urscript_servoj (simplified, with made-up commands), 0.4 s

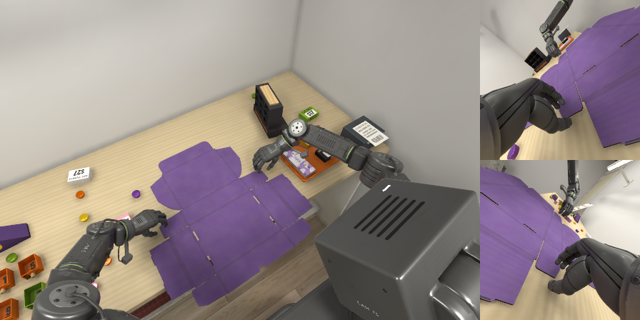R joints 53 42 -57 64 113 -66 -79, 578 -211 22, 6 24 -97, 17 95 25, 30, tips 11 17 105, 18 59 106, 3 59 106, -10 59 102, -23 61 92. L joints 97 40 -141 70 9 45 66, 568 214 24, 7 -24 -97, -20 95 -25, 25, tips 13 -21 104, 18 -58 105, 3 -59 105, -10 -59 102, -23 -61 92. Torso joints 737. Base. Camera 102 182 865, 53 -32 -79, -54 -84 -2
right: servoj([0.9282, 0.7372, -0.9883, 1.1190, 1.9788, -1.1499, -1.3763])
right: rq_move(160)
right: set_thumb([0.011, 0.017, 0.105])
right: set_index([0.018, 0.059, 0.106])
right: set_middle([0.003, 0.059, 0.106])
right: set_ring([-0.010, 0.059, 0.102])
right: set_little([-0.023, 0.061, 0.092])
left: servoj([1.6894, 0.6981, -2.4688, 1.2188, 0.1542, 0.7789, 1.1479])
left: rq_move(175)
left: set_thumb([0.013, -0.021, 0.104])
left: set_index([0.018, -0.058, 0.105])
left: set_middle([0.003, -0.059, 0.105])
left: set_ring([-0.010, -0.059, 0.102])
left: set_little([-0.023, -0.061, 0.092])
set_torso([0.737])
set_base([0.000, 0.000, 0.0000])

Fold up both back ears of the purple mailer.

right: servoj([0.9864, 0.6628, -1.0471, 1.0430, 1.9280, -1.2098, -1.3939])
right: rq_move(170)
right: set_thumb([0.012, 0.019, 0.105])
right: set_little([-0.023, 0.060, 0.092])
left: servoj([1.6137, 0.6583, -2.3424, 1.1535, -0.0802, 0.8117, 1.3067])
left: rq_move(172)
left: set_thumb([0.013, -0.020, 0.104])
left: set_index([0.018, -0.059, 0.105])
set_torso([0.739])
set_base([0.000, 0.000, -0.0001])
